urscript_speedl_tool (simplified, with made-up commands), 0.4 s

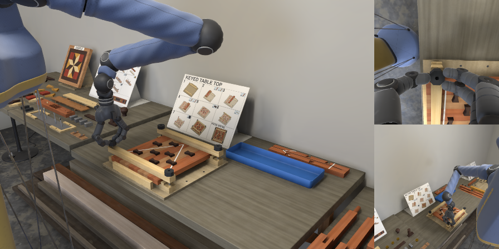R -332 626 1364, 2 100 2, 72 -3 69, 24, tips 0 -24 158, 15 22 160, -15 22 160. Base. Camera 724, -1 37 93, 100 2 0

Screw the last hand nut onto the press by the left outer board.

speedl(in_tool([-0.001, 0.003, -0.008, 0.00, 0.01, 0.00]), a=5)
rq_move(240)
set_thumb([0.000, 0.000, 0.000])
set_index([0.000, 0.000, 0.000])
set_middle([0.000, -0.003, -0.002])
set_base([0.000, 0.000, 0.000])
